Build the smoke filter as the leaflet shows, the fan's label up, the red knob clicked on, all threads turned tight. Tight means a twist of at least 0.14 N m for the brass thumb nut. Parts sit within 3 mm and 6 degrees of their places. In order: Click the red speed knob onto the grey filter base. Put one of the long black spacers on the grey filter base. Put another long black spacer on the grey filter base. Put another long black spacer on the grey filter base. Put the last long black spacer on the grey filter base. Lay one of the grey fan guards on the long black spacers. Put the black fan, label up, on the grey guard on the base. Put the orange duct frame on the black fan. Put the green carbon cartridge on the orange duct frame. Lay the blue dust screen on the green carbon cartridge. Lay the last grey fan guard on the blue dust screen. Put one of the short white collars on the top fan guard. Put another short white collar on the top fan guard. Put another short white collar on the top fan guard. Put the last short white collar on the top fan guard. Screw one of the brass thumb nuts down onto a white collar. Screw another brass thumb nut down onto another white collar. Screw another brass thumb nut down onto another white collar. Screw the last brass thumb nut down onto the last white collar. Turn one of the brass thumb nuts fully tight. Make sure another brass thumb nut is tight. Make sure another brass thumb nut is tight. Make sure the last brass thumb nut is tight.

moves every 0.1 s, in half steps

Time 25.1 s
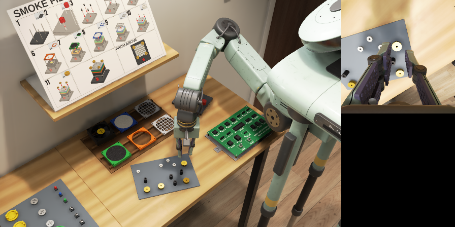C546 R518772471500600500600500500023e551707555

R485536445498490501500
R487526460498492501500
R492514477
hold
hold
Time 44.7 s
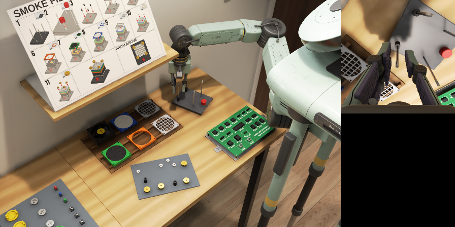C546 R514769554500600500600500498023e601716574

R518424492500502500500
R537448486500508500500
R557474471499514498500
R571490454499518498500
R573498431499520498500
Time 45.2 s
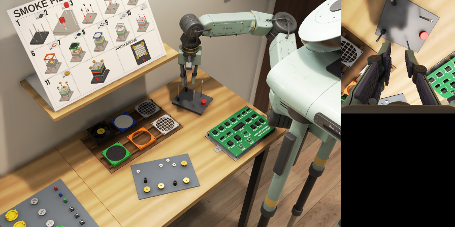C546 R525754548500600501599500489023e610709572

R565502413498520501500
R544506400498520501500
R527508392499522498500
R506512393499520498500
R486516393497520499500e423478499
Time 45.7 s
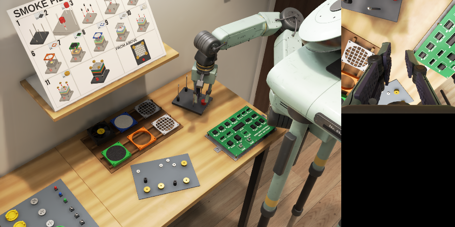C546 R535756523499600501596501471023e612702570

R469522394497522499500e391500504
R460524397497522499500e370518502
R454526400498520501500e372512490
R456526399498520501500e368518481
R463528399498520501500e374508465
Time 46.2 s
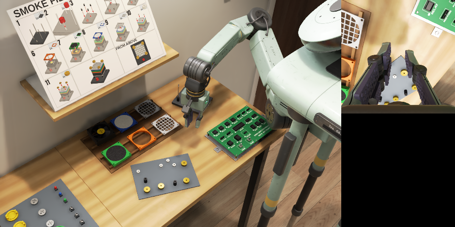C546 R525762496500600501588500453023e579703568

R473530398498520501500e386510462
R480530393498520501500e384512450
R483530390498520501500e389506439
R480532398495520504500
R475534406491518510500
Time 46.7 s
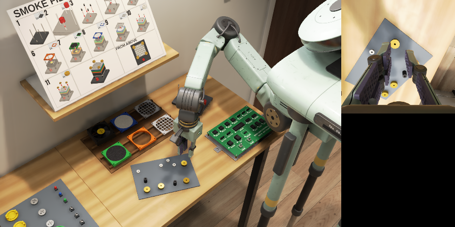C546 R519770469500600500579500438023e550704554

R469534418489518514500
R465532430486516513500
R469526448489512509500
R477520466493510505500
R485512480
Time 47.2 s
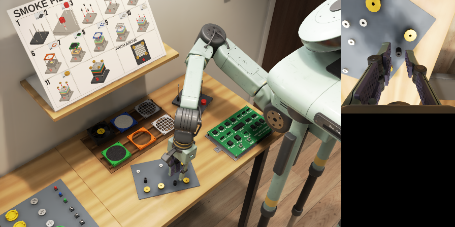C546 R512777452491599493570501428023e539705544

R492504492
hold
hold
hold
Re496514502
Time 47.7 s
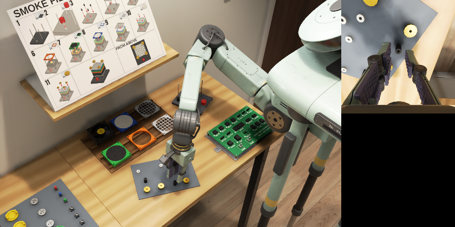C546 R511778451491599492569501428023e538705543

Re489540505
Re483560507
Re483566505
Re486558502
hold
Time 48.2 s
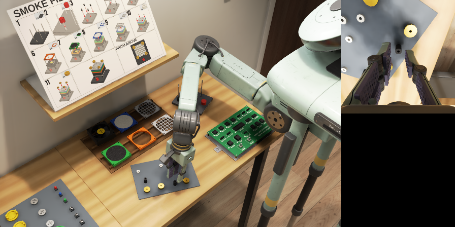C546 R511778451491599492569500428023e535719545

hold
hold
R498518496
R495532493
R495534493503500497500
